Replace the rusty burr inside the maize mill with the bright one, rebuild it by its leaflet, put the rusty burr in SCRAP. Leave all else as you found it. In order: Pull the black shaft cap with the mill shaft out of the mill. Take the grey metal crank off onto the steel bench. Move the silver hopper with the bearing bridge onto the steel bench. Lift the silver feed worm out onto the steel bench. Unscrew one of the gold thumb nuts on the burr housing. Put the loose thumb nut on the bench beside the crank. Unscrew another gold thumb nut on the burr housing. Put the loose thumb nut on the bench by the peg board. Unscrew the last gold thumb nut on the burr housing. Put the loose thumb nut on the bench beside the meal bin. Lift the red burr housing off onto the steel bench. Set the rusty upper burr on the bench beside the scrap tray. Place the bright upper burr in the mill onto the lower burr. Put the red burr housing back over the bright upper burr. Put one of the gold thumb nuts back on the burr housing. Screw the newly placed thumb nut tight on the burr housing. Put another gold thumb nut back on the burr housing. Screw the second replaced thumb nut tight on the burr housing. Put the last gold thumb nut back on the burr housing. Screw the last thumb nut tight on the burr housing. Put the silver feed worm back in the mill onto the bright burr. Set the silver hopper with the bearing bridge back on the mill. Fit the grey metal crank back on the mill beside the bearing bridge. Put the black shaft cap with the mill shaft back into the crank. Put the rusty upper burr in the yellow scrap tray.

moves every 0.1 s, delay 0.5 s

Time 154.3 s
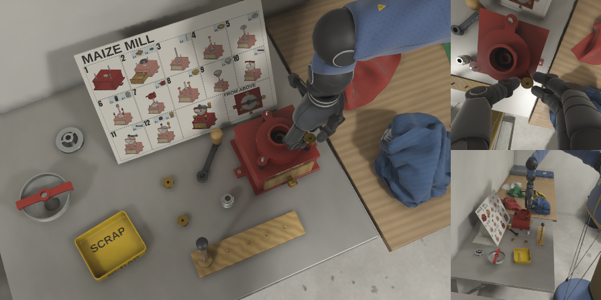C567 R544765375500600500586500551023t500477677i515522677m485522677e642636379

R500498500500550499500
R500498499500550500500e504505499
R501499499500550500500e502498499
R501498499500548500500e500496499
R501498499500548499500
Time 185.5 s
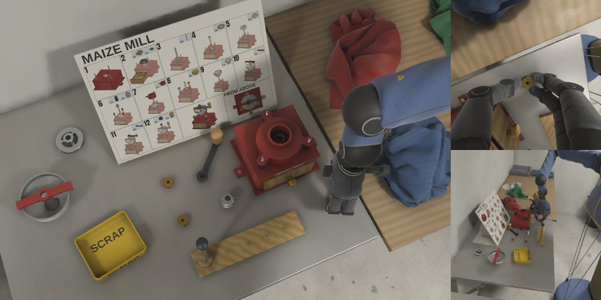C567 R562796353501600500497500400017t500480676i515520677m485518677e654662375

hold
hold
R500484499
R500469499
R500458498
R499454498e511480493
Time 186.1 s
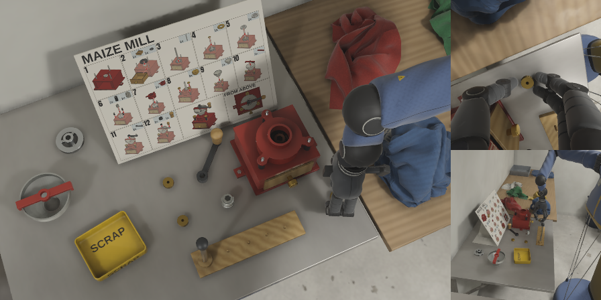C567 R562796353500600500497500400031t500473676i515526678m485526678e655662375

R498451499e512477493
R498452499e511478493
R497452500e508477494
R495455502t500495500i500504500m500504500e503479496
R486465509t500487500i500513500m500513500e495482502
R475476516t500479500i500521500m500521500e481477509
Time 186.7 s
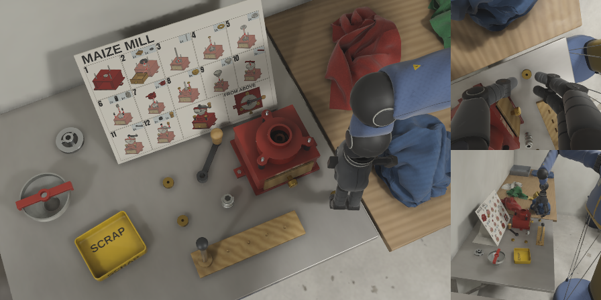C567 R562780353500600500497500400031t500473676i515526678m485526678e659655373

R464488525500499499500t500475500i500526500m500526500e465475516
R456494531t500473500i500527500m500528500e458480519
R453499532500499500500t500480500i500520500e457489518
R454499532500499500500e459494516
R459498529e464498514
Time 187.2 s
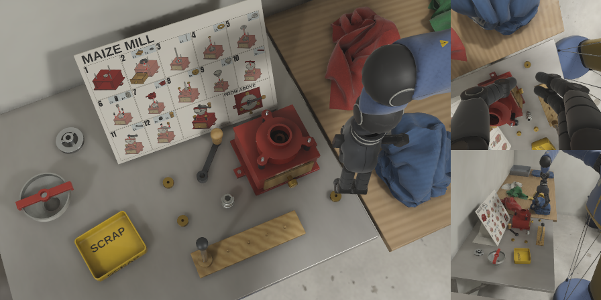C567 R559758354500600500497500400039t500468676i515530678m485530678e660643371

R466500523501499501500e471499510
R479506514e483503506
R490510505e493510504
R498507500e500507501
R500502499e503505500
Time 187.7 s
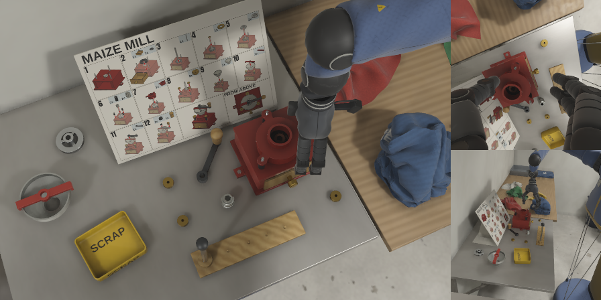C567 R538755370501600499498499400105t500435677i515563678m485563679e637634380

Re503502499
hold
hold
hold
hold
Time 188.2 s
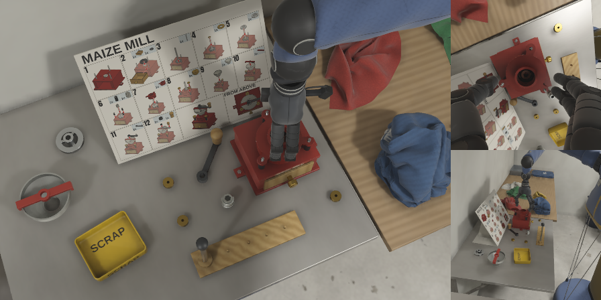C567 R528759377501600499499499400108t500434677i515564678m485564678e627634384

R500509498500499500500
R500518498
R500523499
R500522499
R500520498
R500516498
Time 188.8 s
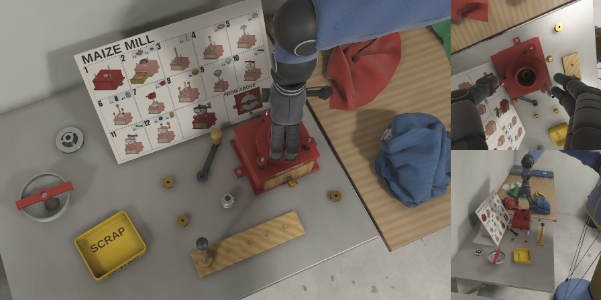C567 R528759378500600500499500400108t500434677i515564678m485564678e627634384

R500509498
hold
hold
Rt500508500i500496500m500497500
R499498499i500495500m500496500
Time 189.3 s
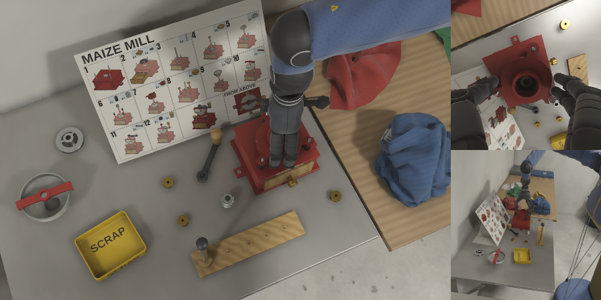C567 R528770377500600500500500400108t500434677i515564678m485564678e626641385

hold
Rt500497500i500495500m500496500
Ri500495500m500496500
Rt500496500i500495500m500496500
Ri500495500m500496500
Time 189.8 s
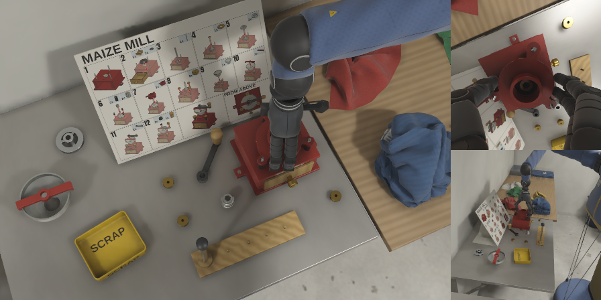C567 R528773377500600500500500400103t500437677i515563678m485563678e625643386

Ri500501500m500496500
Rt500504500i500498500m500499500
Rt500513500i500492500m500493500
Rt500522499i500484499m500486499
Rt500527497i500479498m500480498
Rm500480498
Rt500526497i500477498m500478498
hold
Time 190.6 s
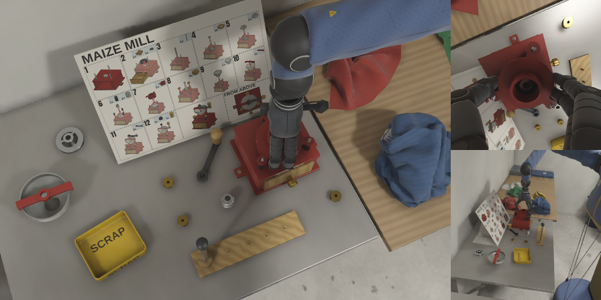C567 R528772377500600500500500400097t500438677i515557678m485557678e625643386

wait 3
R499497498
hold
hold
R500486499
R500475499e505487497
R499469498e505483496
R499469498e505485496
R498468496e504487496
R494468492e499485497
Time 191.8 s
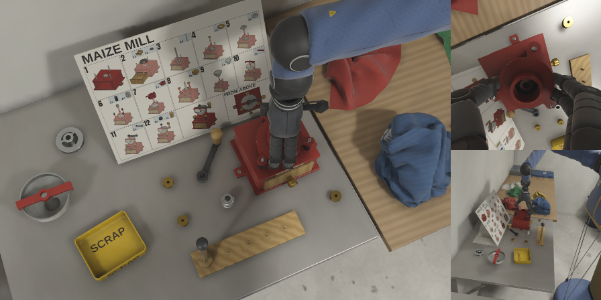C567 R528772377500600500500500400090t500442676i515555678m485556678e626642385

R486473483e488486500
R477477473e478488503
R469480465e468490506
R466483459e460489506
R464484457e453478503
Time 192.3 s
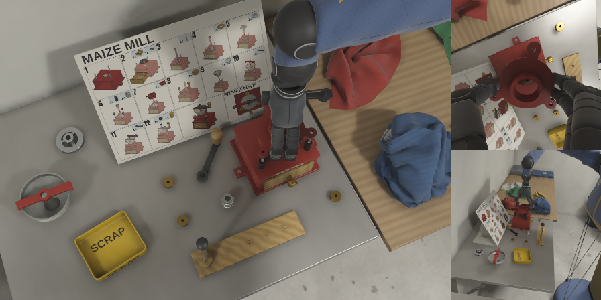C567 R528759377500600500500500400090t500442676i515555678m485556678e628635384

R465485457e451471499
R465484458499500500500e450476497
R465486458e453486498
R464488457e452492498
R464490457e451494497
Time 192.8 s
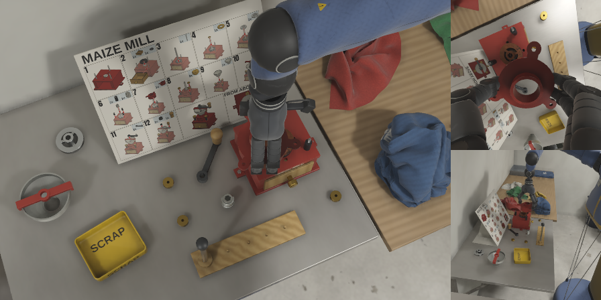C567 R516748363500600500500500400090t500442676i515555678m485555678e614627386

R464492457e449496495
R464494456e448498493
R464496456499500500500e448499491
R464498457e448501489
R464499457e448503487
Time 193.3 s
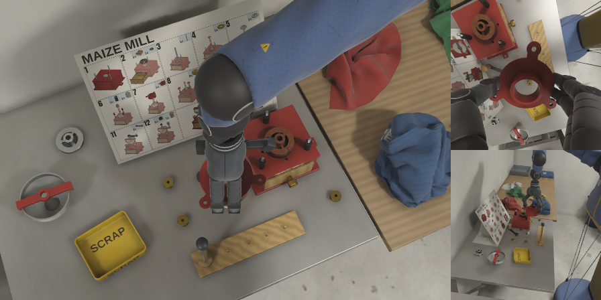C567 R497742341500600500500500400090t500442676i515555678m485555678e585616385

R465502458e450505486
R469512462e453512487
R473524467e457521490
R479536474e462531493
R485543480e468536495
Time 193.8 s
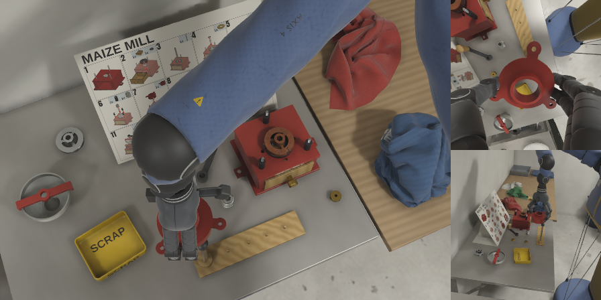C567 R478740319501600500500500400090t500442676i515555678m485555678e555614380

R491543488e478536498
R495540493e486535501
R498539497e492534503
R500539498e497542506
R501539500e500545506
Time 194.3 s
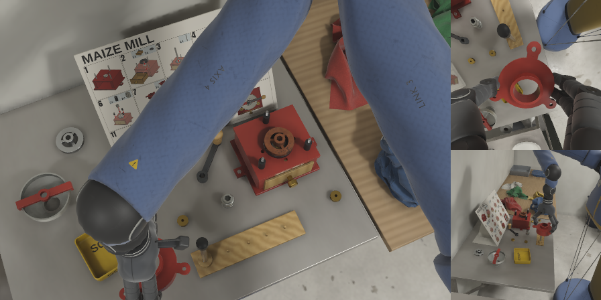C567 R462750301501600499500499400090t500442676i515555678m485555678e529621373

R501538500e500539504
R501535499e498531501
R500530499e496524499
R500520499e500516501
R500513499t500520499i500483499m500484499e501511501
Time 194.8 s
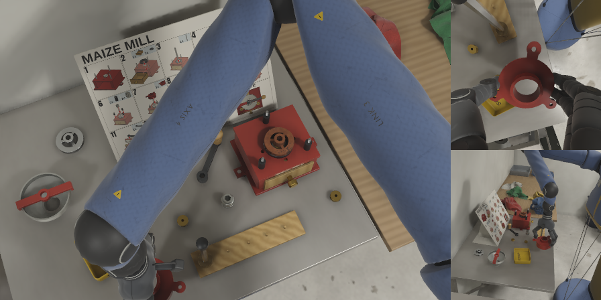C567 R459773297501600499500499400090t500442676i515555678m485555678e520640373

Rt500507500i500494500m500494500
R500498499t500499500i500501500m500501500
Rt500498500i500502500m500502500
Rt500497500i500503500m500503500
Rt500497500i500504500m500504500
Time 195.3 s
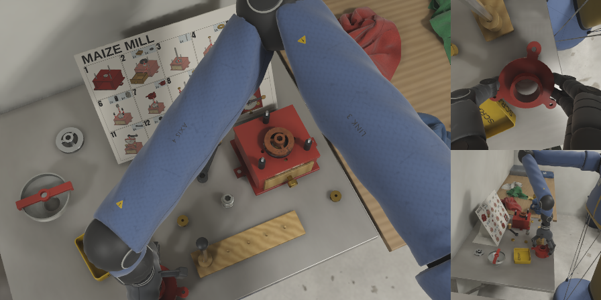C567 R459791298501600499500499400090t500442676i515555678m485555678e518655373

Rt500493500i500508500m500508500
Rt500495500m500506500
Rt500497500i500504500
hold
hold
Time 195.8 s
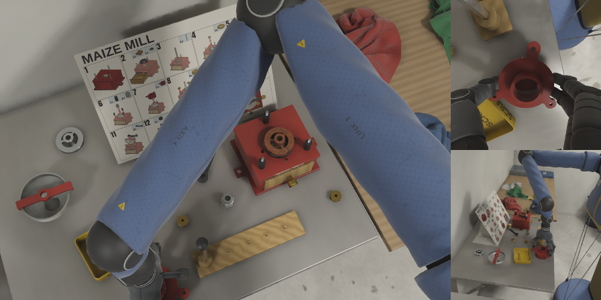C567 R459792298500600499500499400096t500439677i515558678m485558678e518657373

hold
hold
hold
R500500499
R500501499
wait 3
R500487499
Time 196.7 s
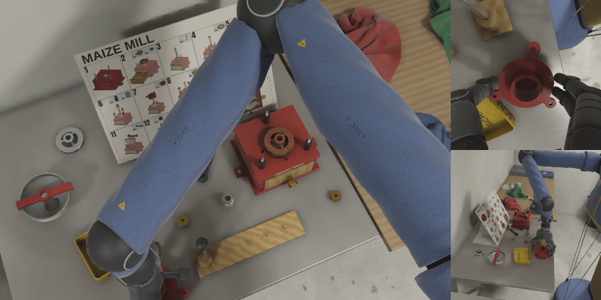C567 R460792298500600499500499400108t500434677i515565678m485565678e518657373

R500475499
R499465499
R499461498e505471500
R500458499e505467499
R499459499
R499458499
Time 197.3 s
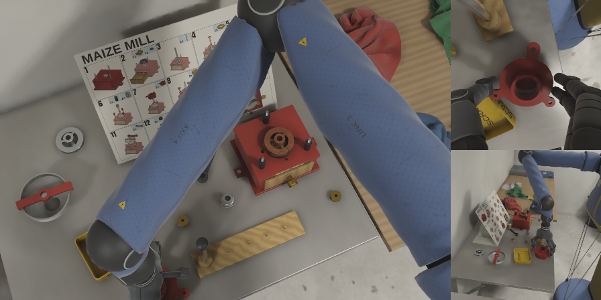C567 R460790298500600499500499400108t500434677i515565678m485565678e518656373

R500460498
R500459498
R499460499501500499500e508470497
R499465499e507471496
R499472498
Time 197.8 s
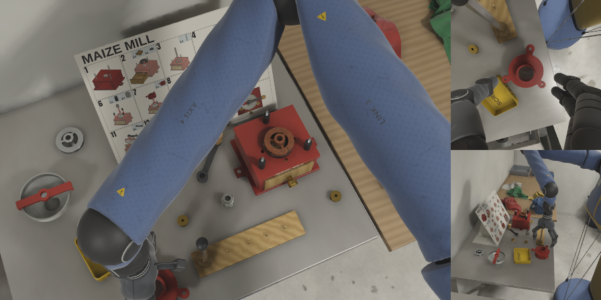C567 R460767298500600499500499400108t500434677i515565678m485565678e522637374

R499484499
R499494499
hold
hold
hold
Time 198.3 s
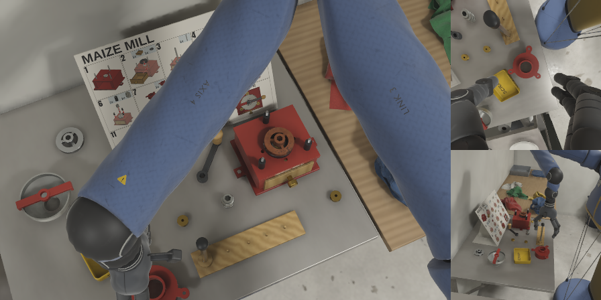C567 R460749298500600500500500400108t500434677i515565678m485565678e525625372

hold
hold
R500499498
hold
hold
hold
